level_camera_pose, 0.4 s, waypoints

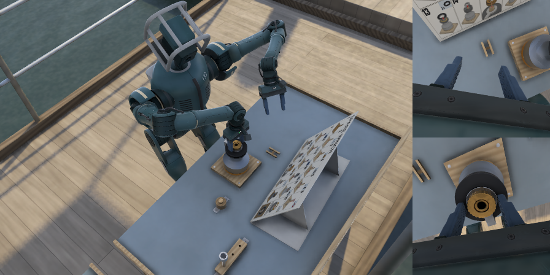R 46 1283 990, 0 100 0, -73 0 -68, 57. L 229 1249 1150, 15 87 -47, -96 1 -28, 65. Base. Camera 1458, -5 78 63, 100 7 0
R512821497500600500427500432057 L557812538515587453404501472065 B500500500

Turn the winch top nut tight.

R512821497500600500504500400057
